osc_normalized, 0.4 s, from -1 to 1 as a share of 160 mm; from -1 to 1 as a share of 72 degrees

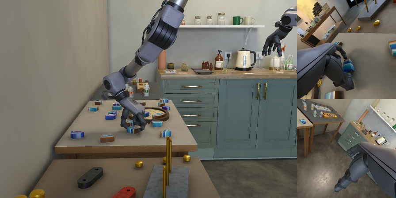R 344 -358 303, 0 0 -100, 100 0 0, 96, tips 15 -12 123, 26 105 124, 5 106 125, -16 106 122, -40 102 103. L 174 455 7, 0 0 -100, 69 73 0, 30, tips 16 -15 109, 24 -77 110, 5 -43 74, -11 -40 66, -27 -38 59. Base. Camera -933 742 375, 93 -30 -20, -30 -95 0

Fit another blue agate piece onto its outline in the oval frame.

[0.000, 0.000, 0.000, 0.000, 0.000, 0.000, -1.00, 0.000, 0.000, 0.000, 0.000, 0.000, 0.000, 0.000, 0.000, 0.000, 0.000, 0.000, 0.000, 0.000, 0.000, 0.000, 0.000, -0.001, -0.010, 0.000, 0.000, 0.000, 0.53, 0.000, -0.019, 0.000, -0.002, 0.017, 0.000, 0.000, 0.000, 0.000, 0.000, 0.000, 0.000, 0.000, 0.000, 0.000, 0.000, 0.000, 0.000]
